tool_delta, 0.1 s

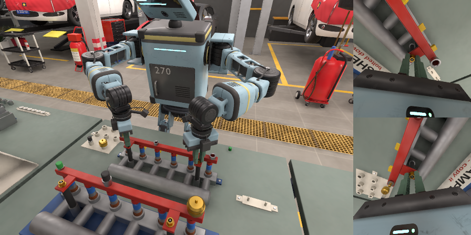R -202 491 584, 0 100 0, 34 0 -94, 13. L 81 491 487, 0 100 0, 94 1 35, 13. Base. Camera 1486, 0 54 84, 100 0 0

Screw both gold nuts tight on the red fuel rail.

R500500501500500501512 L499499500500500501512 B500500500
